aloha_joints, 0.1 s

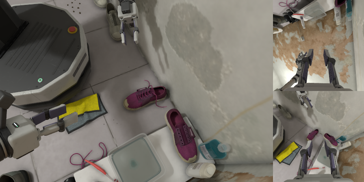R joints 122 53 118 72 -32 -24, 461 -294 513, 41 74 -53, 90 -25 35, 38. L joints 91 0 100 114 -80 -24, 513 55 433, 38 -90 -23, 91 32 26, 32. Torso joints 312. Camera 648 -360 947, -8 40 -91, 95 32 5
[1.584, 0.007, 1.739, 1.993, -1.403, -0.414, 0.34, 2.123, 0.929, 2.061, 1.253, -0.557, -0.419, 0.40, 0.312]

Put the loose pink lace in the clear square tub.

[1.606, 0.003, 1.749, 1.930, -1.353, -0.540, 0.34, 2.143, 0.856, 2.048, 1.157, -0.460, -0.361, 0.40, 0.312]
